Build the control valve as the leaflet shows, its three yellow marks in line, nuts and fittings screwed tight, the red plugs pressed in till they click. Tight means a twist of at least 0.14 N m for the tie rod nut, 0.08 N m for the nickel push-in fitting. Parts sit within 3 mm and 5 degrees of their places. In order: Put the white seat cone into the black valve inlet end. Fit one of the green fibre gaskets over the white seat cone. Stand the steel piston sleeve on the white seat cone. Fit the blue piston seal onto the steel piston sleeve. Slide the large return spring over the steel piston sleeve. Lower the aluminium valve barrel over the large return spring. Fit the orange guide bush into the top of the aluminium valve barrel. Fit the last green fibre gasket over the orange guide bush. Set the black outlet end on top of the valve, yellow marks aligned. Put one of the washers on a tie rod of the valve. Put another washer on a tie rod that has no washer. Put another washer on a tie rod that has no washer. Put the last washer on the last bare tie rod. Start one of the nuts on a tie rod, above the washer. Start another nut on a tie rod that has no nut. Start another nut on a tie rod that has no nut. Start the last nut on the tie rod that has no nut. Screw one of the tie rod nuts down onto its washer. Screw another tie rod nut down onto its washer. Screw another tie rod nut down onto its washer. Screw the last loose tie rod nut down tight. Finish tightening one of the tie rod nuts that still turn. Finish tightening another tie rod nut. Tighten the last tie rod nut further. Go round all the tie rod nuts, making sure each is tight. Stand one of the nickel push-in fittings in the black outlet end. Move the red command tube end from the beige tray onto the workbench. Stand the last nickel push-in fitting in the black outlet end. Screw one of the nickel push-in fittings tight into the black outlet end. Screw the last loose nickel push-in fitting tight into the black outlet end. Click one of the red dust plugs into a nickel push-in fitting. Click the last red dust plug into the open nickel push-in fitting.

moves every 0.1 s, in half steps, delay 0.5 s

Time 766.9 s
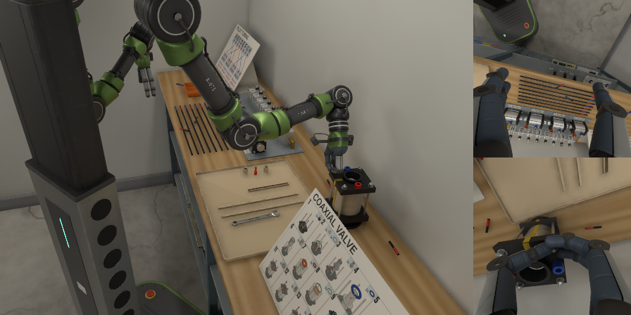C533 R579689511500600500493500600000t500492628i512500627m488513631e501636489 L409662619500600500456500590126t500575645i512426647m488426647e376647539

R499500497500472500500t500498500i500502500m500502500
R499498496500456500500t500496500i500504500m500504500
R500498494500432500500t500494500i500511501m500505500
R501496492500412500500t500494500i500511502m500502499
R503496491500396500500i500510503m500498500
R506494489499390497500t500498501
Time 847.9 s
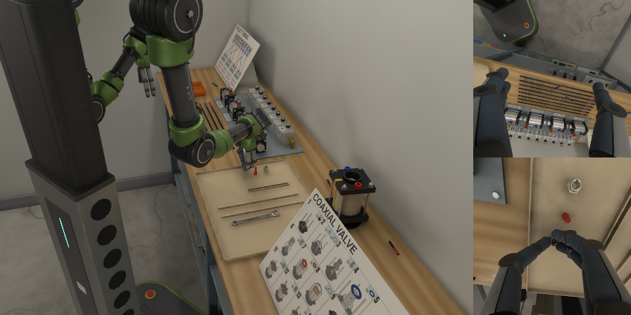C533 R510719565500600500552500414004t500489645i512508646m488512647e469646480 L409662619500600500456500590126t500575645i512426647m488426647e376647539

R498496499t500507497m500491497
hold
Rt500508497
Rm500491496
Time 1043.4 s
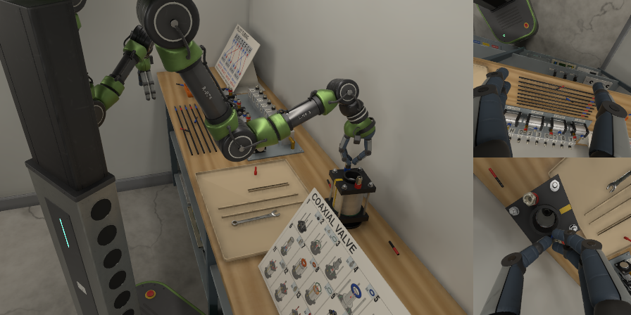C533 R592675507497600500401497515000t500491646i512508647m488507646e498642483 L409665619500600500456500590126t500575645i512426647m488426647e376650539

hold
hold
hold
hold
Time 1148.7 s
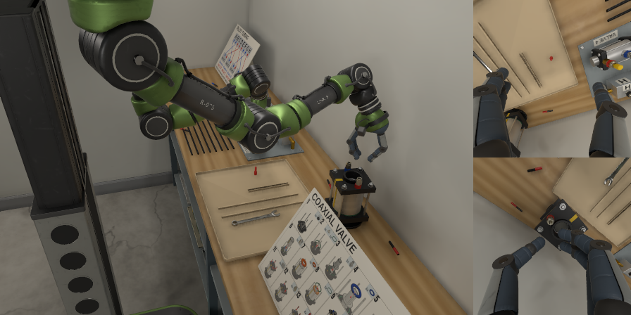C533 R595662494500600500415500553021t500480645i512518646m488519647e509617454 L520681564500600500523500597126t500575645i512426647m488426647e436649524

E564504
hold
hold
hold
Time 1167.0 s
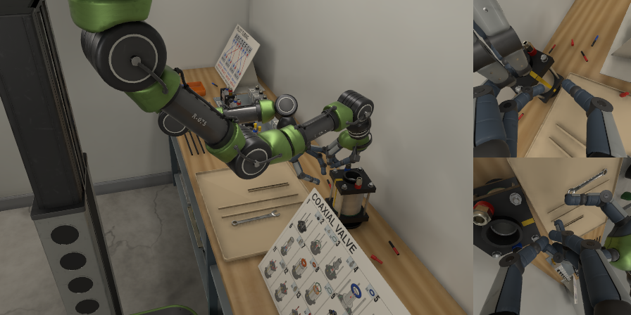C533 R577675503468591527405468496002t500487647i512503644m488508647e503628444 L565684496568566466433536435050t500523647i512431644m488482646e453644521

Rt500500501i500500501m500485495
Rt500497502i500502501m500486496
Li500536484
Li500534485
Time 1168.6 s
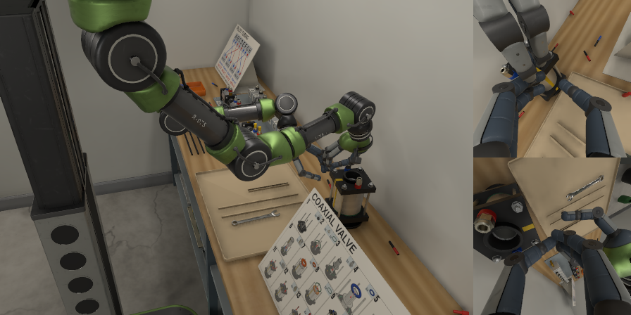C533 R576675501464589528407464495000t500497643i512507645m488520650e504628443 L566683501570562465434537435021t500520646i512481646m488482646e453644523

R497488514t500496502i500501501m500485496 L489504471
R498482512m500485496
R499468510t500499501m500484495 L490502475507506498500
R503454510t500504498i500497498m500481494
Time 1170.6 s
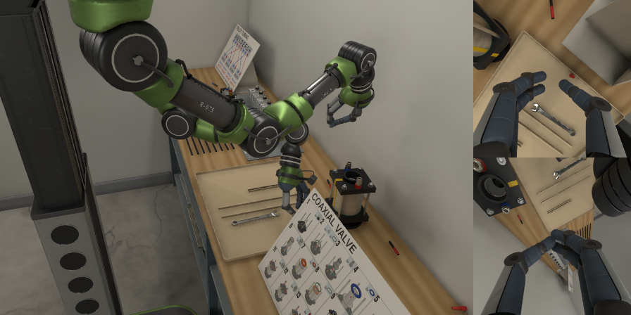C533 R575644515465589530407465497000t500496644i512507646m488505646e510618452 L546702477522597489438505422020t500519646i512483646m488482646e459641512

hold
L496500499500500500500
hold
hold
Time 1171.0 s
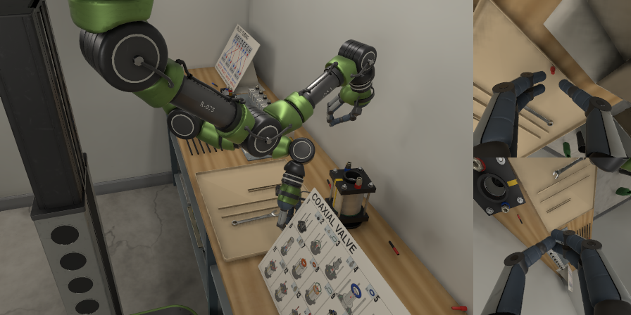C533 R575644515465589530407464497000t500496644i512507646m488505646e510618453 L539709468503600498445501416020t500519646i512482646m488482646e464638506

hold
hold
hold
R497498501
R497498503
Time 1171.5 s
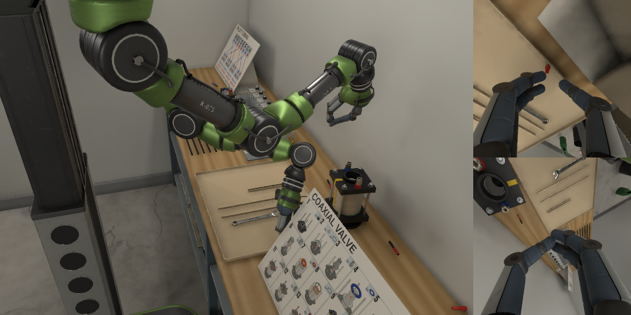C533 R575644515465589530407464497000t500496644i512507646m488505646e510618453 L538711466500600499447500415020t500519646i512482646m488482646e466637505

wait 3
L499506502500498500500
L502514507500496500500
L504528512500494500500
L503540514500494500500
L502546511
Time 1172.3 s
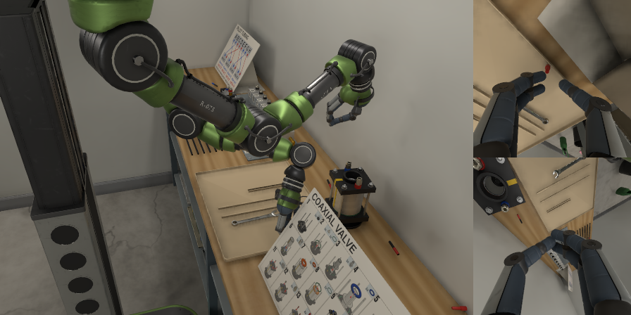C533 R575644515465589530407464497000t500496644i512507646m488505646e510618453 L538711466500600499447500415020t500519646i512482646m488482646e465637505

L502546507
L501534503
L497522501
hold
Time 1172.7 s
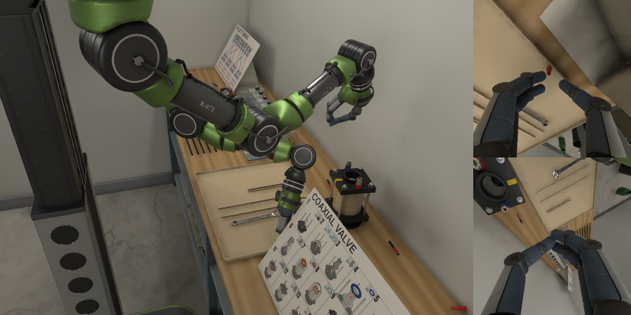C533 R575644515465589530407464497000t500496644i512507646m488505646e510618453 L538713467500600499448500414020t500519646i512482646m488482646e466637505

L497504501
hold
L498500499
hold
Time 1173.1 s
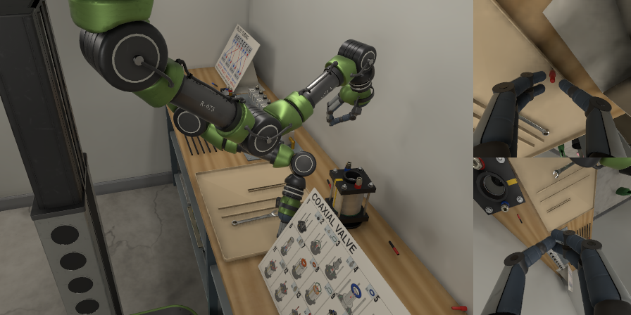C533 R575644515465589530407464497000t500496644i512507646m488505646e510618453 L539720469500600499450499414020t500519646i512482646m488482646e469635505

hold
hold
Lt500495500i500503500m500504500
Li500504500m500505500
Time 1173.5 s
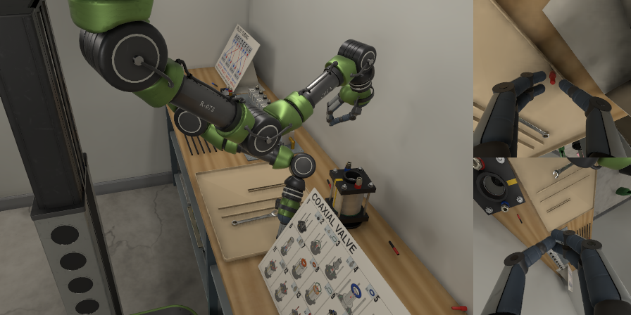C533 R575644515465589530407464497000t500496644i512507646m488505646e510618453 L539721469500600500450500414020t500519646i512482646m488482646e469635505

Lt500495500
Lt500494500i500504500m500505500
Lt500495500i500504500m500505500
Lt500494500i500504500m500505500
Lt500494500i500504500m500505500
Lt500495500i500504500m500505500
Lt500499499i500501500m500501500
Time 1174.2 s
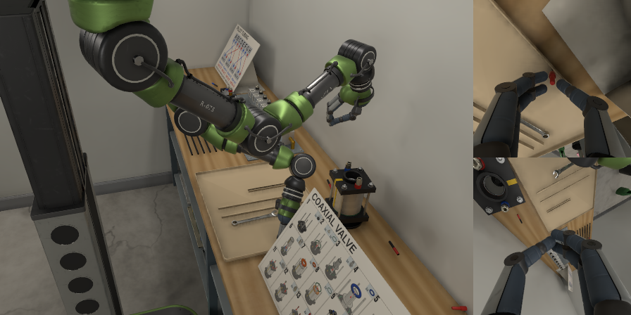C533 R575644515465589530407464497000t500496644i512507646m488505646e510618453 L539721469500600499450500414012t500515646i512485646m488486647e470635505

Lt500497498i500503499m500502499
Lt500494496i500506497m500503498
Lt500492496i500507497m500505497
hold
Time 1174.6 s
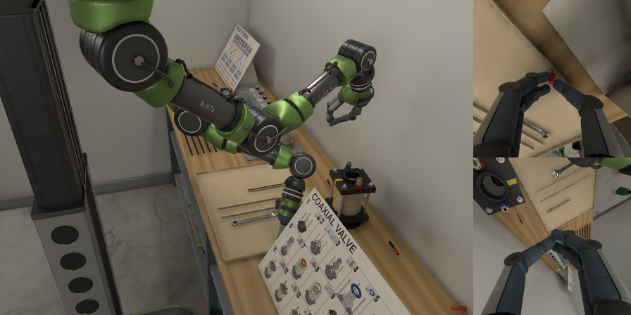C533 R575644515465589530407464497000t500496644i512507646m488505646e510618453 L539721469500600499450500414001t500509646i512489646m488491647e470635505

L497496501i500508497m500503499
L497492501
L497486501t500494498
L497478501
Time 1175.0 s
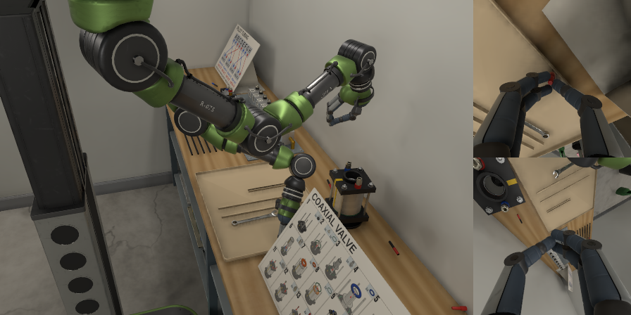C533 R575644515465589530407464497000t500496644i512507646m488505646e510618453 L539721469500600499450500414000t500508645i512489647m488494646e469635505

L498468499
L496464499
L496466499
L496472499
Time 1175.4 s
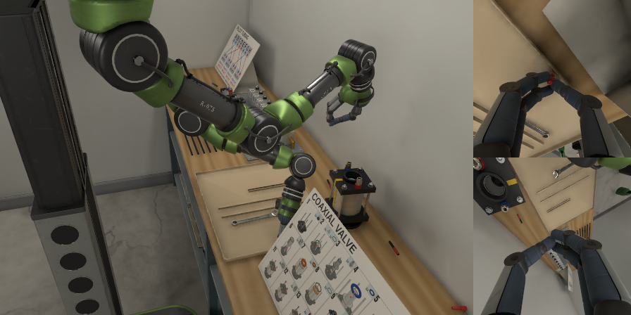C533 R575644515465589530407464497000t500496644i512507646m488505646e510618453 L539721469500600499450500414000t500506644i512489647m488496645e469635505

hold
L497490501
hold
L497496501502498501500
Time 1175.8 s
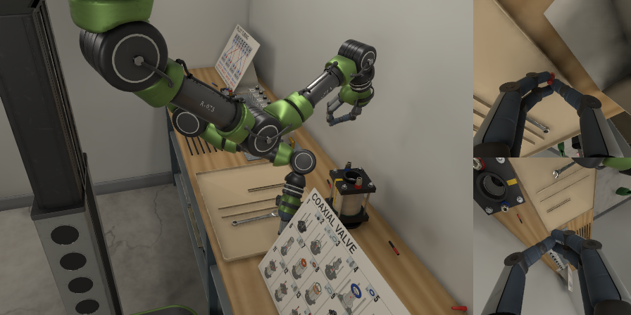C533 R575644515465589530407464497000t500496644i512507646m488505646e510618453 L539717469500600499450500414000t500506645i512489647m488496645e468636506

hold
L498498499
L498498499500500500500
R496500499 L498498499
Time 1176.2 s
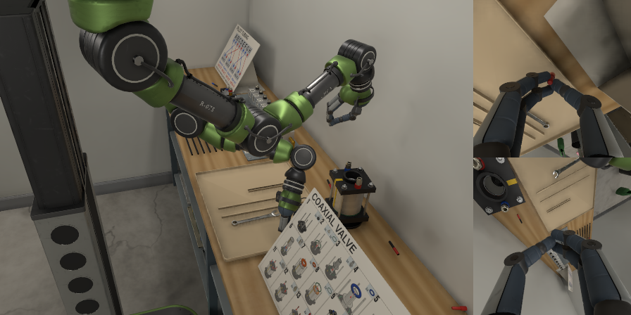C533 R575644515465589530407464497000t500496644i512507646m488505646e510618453 L539714469500600499450500414000t500506645i512489647m488496645e467636506

R493502495501498503500t500496501i500503500m500502500 L498494499
R489508494504496508500t500488501i500509500m500509500 L498486499
R484514490507494515500t500483501i500512500m500514500 L499470502495500496500i500509496
R478520486512492521500t500486501i500511501 L502456505487502493500
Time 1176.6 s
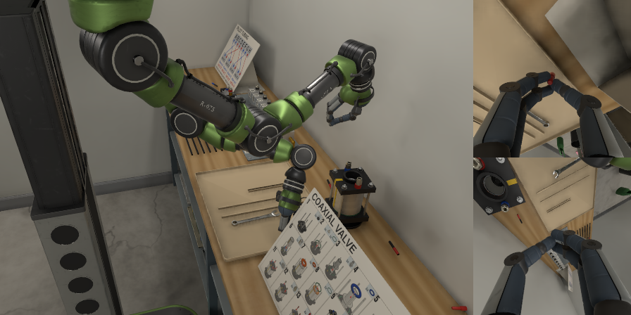C533 R575644515465589530407464497000t500496644i512507646m488505646e510618453 L539714469500600500450500413000t500506645i512489647m488496645e467637506

R473524480518490528500 L509446512472504484500
R466528475522486533500 L517442519459506473500
R463526472526486539500i500501500m500502500 L522440527446506461500
R462522469530484541500 L524434534439504451500
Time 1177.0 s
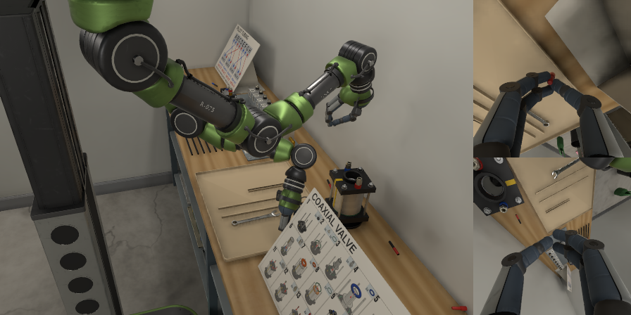C533 R574645515463588530407463496004t500490645i512511646m488509646e510618452 L539713469500600500450500413000t500506645i512489647m488496645e467636506

R463516468534486542500 L523424542435502443500
R464512464538486541500 L521412548436500435500
R465506460541490540500 L516398555440496430500
R468500459542490538500 L513386560445492427500
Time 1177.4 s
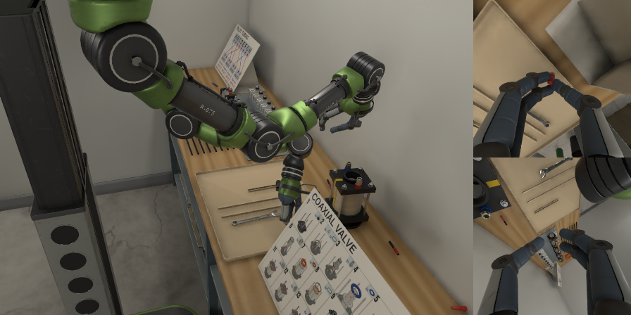C533 R571648512451580534413452488023t500479646i512520647m488519646e511619449 L541706470506599489449494414000t500506645i512490646m488496645e462639509

R473494456544492537500 L504378565450490427500
R476488455545494535500 L498374570455488429500
R481484453545496533500 L488372574460484428500
R485480454546500531500 L483370577464482430500
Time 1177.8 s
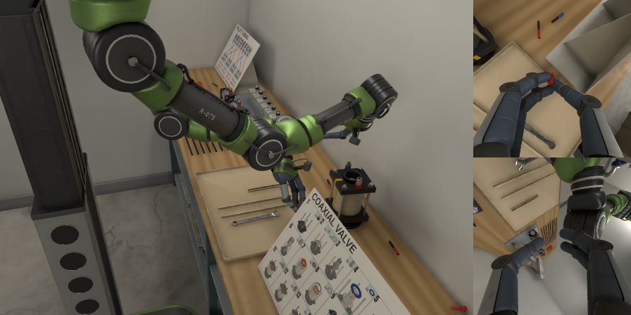C533 R564651507431558542429437470024t500479646i512520647m488520646e512621443 L546693475535582454443481421000t500506645i512490646m488496645e451645517

R490480456544500526500 L475372576469482432500
R491480461539502522500 L472380571474482437500
R495484466530502517500 L473402558480484450500
R494486475523502513500 L477428545486486463500
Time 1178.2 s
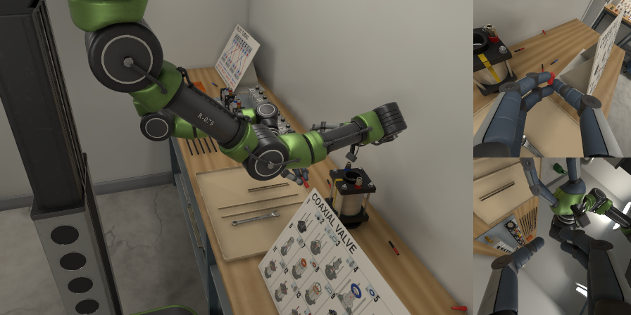C533 R560650502420536549442433454024t500479646i512520647m488520646e513623436 L547677483560553440439482423000t500506645i512490646m488496645e438648521

R498490482516502510500 L484456526491490478500
R497494490 L491478514494496487500
L496490505
hold
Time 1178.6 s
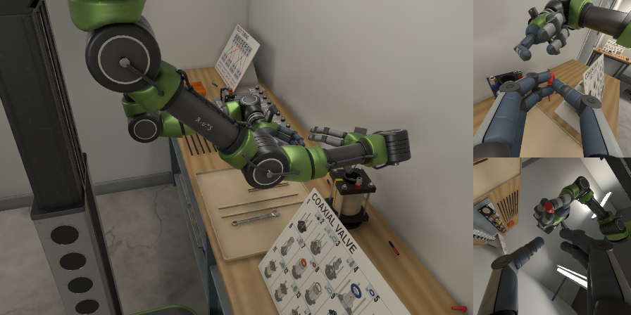C533 R559647495417511554452437439024t500479646i512520647m488520646e513624431 L545656495578518440441489420000t500506645i512490646m488496645e428650521

hold
hold
hold
hold
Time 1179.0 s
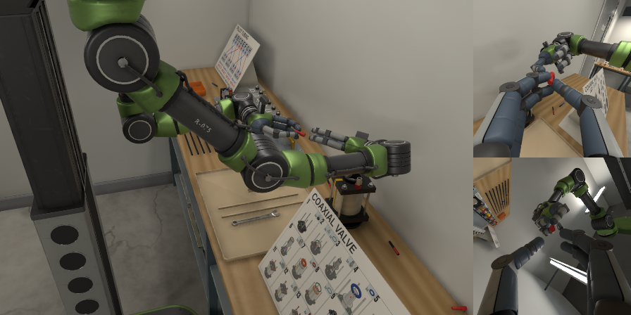C533 R558645492417500556455441433024t500479646i512520647m488520646e513625428 L543647501583501444445493417000t500506645i512490646m488496645e423650520

hold
R491500501502506501500
R485500505503510503500
R475500510506514506500
R467498516506516508500
R463496521 Lt500495498i500510496
R464496523
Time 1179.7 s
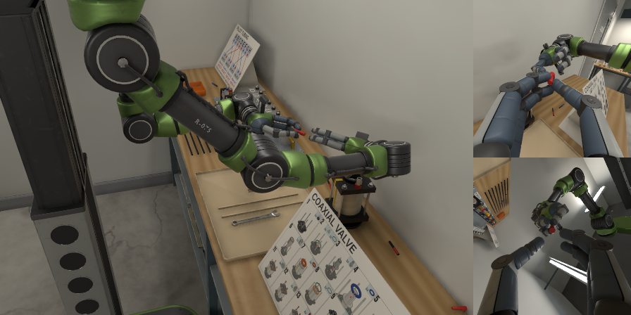C533 R558645492417500556455441433024t500479646i512520647m488520646e513625428 L543647501583500444444493417000t500506645i512490646m488496645e423650520

R472496520
R480498514
R488498509
hold
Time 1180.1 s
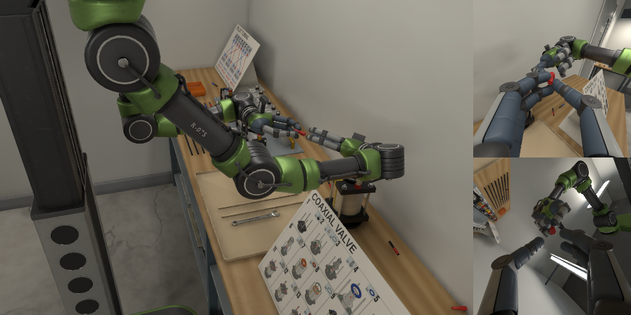C533 R556645493420497561452441434024t500479646i512520647m488520646e508630427 L543647501583500444444493417000t500506645i512490646m488496645e423650520

hold
L496498499
hold
hold
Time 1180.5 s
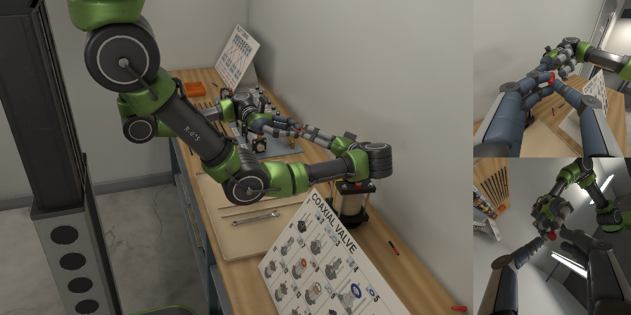C533 R551645497422495563452441436024t500479646i512520647m488520646e502633427 L543647501583500444444493417000t500506645i512490646m488497645e423650520

hold
Rt500504500i500496500m500497500
Rt500505500i500495500m500496500
Rt500505500i500495500m500496500
Rt500505500i500495500m500496500
Rt500505500i500495500m500496500
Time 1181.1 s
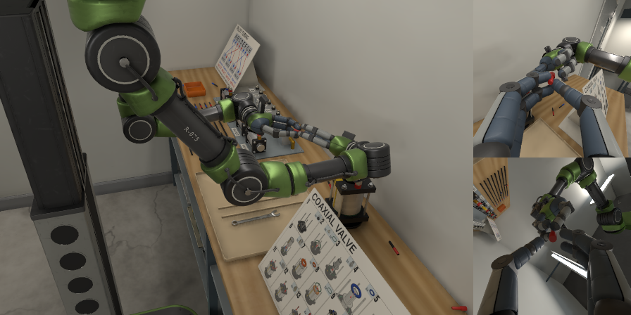C533 R551644497422495563452441435024t500479646i512520647m488520646e502634427 L543647501583500444444493417000t500506645i512490646m488497645e423650520

Rt500505500i500495500m500496500
Rt500505500i500495500m500496500
Rt500505500i500499500m500496500
Rt500500499i500500499m500496500
Rt500499499i500500499m500496500
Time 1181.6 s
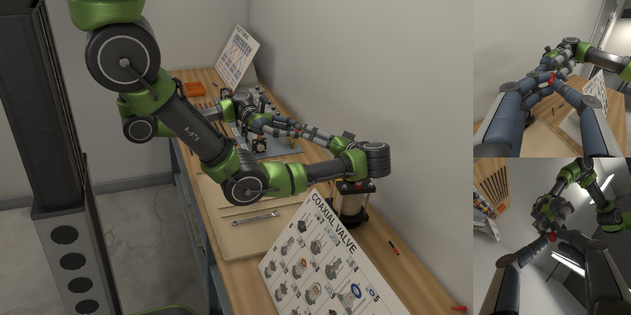C533 R551645497422495563452441435014t500484646i512515647m488516646e502634427 L543647501583500444444493417000t500506645i512490646m488497645e423650520

Rm500496500
Rm500495500
Rm500501500
Rt500504499i500496499m500498499
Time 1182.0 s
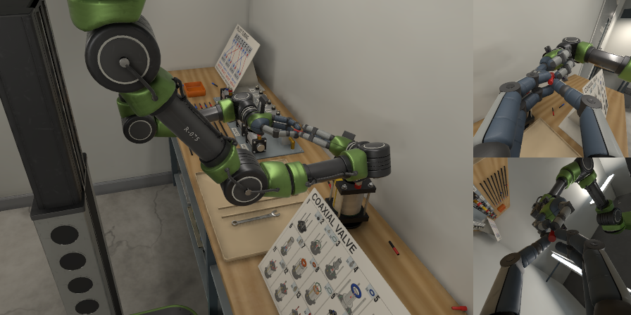C533 R551645497422495563452441435006t500489646i512512648m488512646e502634427 L542647501583500444444493417000t500506645i512490646m488497645e423650520

Rt500508497i500493498m500496498
Rt500510496i500491497m500494497
Ri500491496
Ri500489496m500496498
hold
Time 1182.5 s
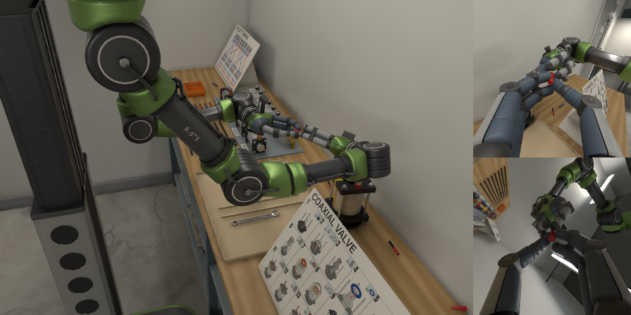C533 R551645497422495563452441435005t500488645i512513647m488506646e502634427 L543647501583500444444493417000t500506645i512490646m488497645e423650520

hold
Lt500497499i500505498m500501499
Lt500501500i500501500m500501500
Lt500502500i500498500m500498500
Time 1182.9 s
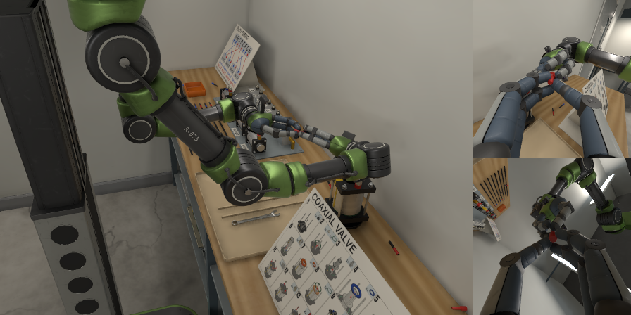C533 R551645497422495563452441435000t500491644i512513647m488502644e502634427 L543647501583500444444493417000t500506645i512490646m488497645e423650520

Lt500503500i500497500m500497500
Lt500504500i500496500m500495500
Lt500509500i500492500m500490501
Lt500509500i500492500m500489501
Lt500507500i500495500m500491501
Li500501500
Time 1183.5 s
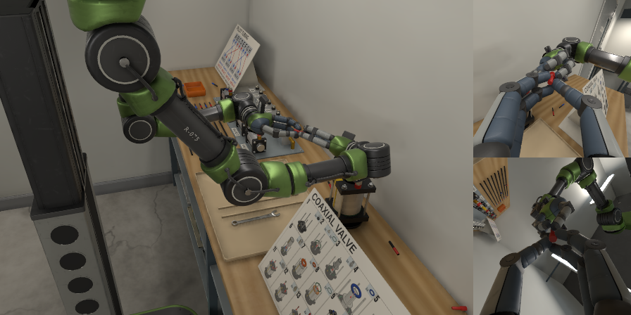C533 R551645497422495563452441435000t500491644i512513647m488501644e502634427 L543647501583500444444493417000t500508645i512488647m488496645e423650520

Li500502500m500497501
R499500496 L496498501
R505500491 L490498505
R513502488498500499500 L483500513502498501500
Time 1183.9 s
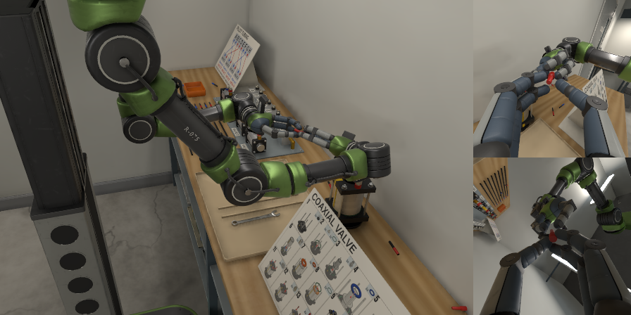C533 R551645497422495563452441435000t500491644i512513647m488501644e502634427 L542647501583500444444493417013t500515645i512482647m488488646e423650520

R524508485495500496500 L475500523501496503500
R533524497485500488500 L468502537502494505500
R536544519468500476500 L463502555502490511500
R534562542451500463500 L463504574504484518500
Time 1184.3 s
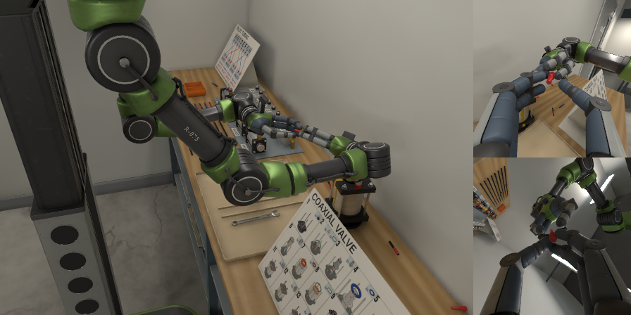C533 R551645497422495563452441435000t500491644i512513647m488501644e502634427 L542647501583500444444493417019t500519645i512482647m488482646e423650520

R536572560439500451500 L462506593506476525500
R541570564434500440500 L462508607508470531500
R547560559433498431500t500506498i500488495 L458508617507464532500
R555546549436496428500 L453508619506460536500
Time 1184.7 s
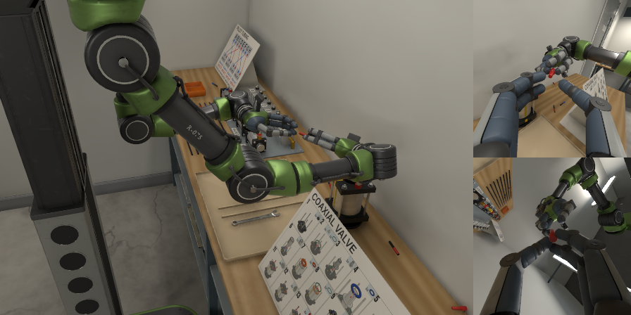C533 R555647496422499563450440438000t500491644i512513647m488501644e505632427 L539647505584502446446493416019t500519645i512482647m488482647e421650520

R562532539439494427500 L448506622504456536500
R568520531443492427500 L440506619504454537500
R572512526447492428500 L433504616501452539500
R574504524450490427500 L426504612497452537500
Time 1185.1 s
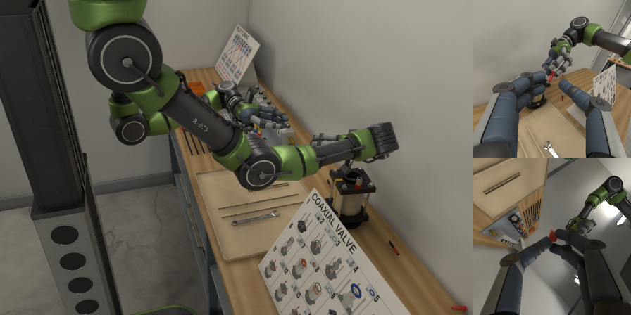C533 R561659504427537557435438456000t500491644i512512647m488501644e509627433 L534649519589515457458489410019t500519645i512482647m488482647e416650518

R577498523452488426500 L421502608495450537500
R574496524455486429500 L417500600494450534500
R570500525459484432500 L416498593495450532500
R556508522467486444500 L417496583494452528500
